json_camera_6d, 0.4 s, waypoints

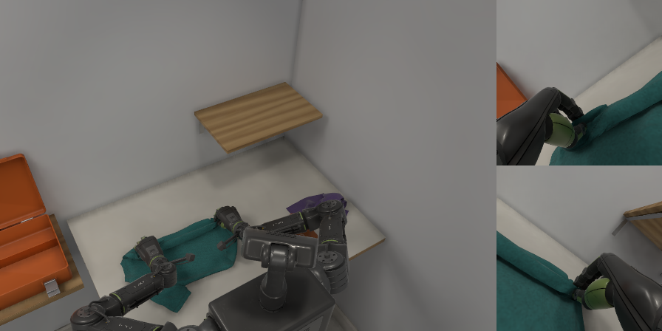R -118 216 1782, -35 26 90, -43 -90 10, 0, tips 13 42 124, 20 53 126, 4 53 126, -13 47 122, -27 49 109. L -357 302 1666, -33 25 91, 42 90 -10, 0, tips 16 -43 122, 20 -58 125, 5 -58 124, -13 -54 122, -28 -56 109. Base. Camera 1429, 5 -72 -70
{"right": {"position": [-0.118, 0.216, 1.782], "rotation": [-0.832, 0.353, -0.427, -0.431, -0.897, 0.096], "gripper": 0.000, "thumb": [0.013, 0.042, 0.124], "index": [0.020, 0.053, 0.126], "middle": [0.004, 0.053, 0.126], "ring": [-0.013, 0.047, 0.122], "little": [-0.027, 0.049, 0.109]}, "left": {"position": [-0.357, 0.302, 1.666], "rotation": [0.849, -0.346, 0.400, 0.417, 0.903, -0.102], "gripper": 0.000, "thumb": [0.016, -0.043, 0.122], "index": [0.020, -0.058, 0.125], "middle": [0.005, -0.058, 0.124], "ring": [-0.013, -0.054, 0.122], "little": [-0.028, -0.056, 0.109]}, "base": [0.000, 0.000, 0.000]}

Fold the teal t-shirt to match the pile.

{"right": {"position": [-0.120, 0.196, 1.774], "rotation": [-0.832, 0.357, -0.424, -0.463, -0.868, 0.179], "gripper": 0.000, "thumb": [0.017, 0.063, 0.116], "index": [0.020, 0.039, 0.121], "middle": [0.005, 0.045, 0.122], "ring": [-0.013, 0.048, 0.122], "little": [-0.028, 0.050, 0.109]}, "left": {"position": [-0.366, 0.269, 1.658], "rotation": [0.848, -0.345, 0.403, 0.444, 0.877, -0.184], "gripper": 0.000, "thumb": [0.017, -0.055, 0.117], "index": [0.020, -0.048, 0.122], "middle": [0.005, -0.054, 0.123], "ring": [-0.013, -0.054, 0.122], "little": [-0.028, -0.056, 0.109]}, "base": [0.000, 0.000, 0.000]}
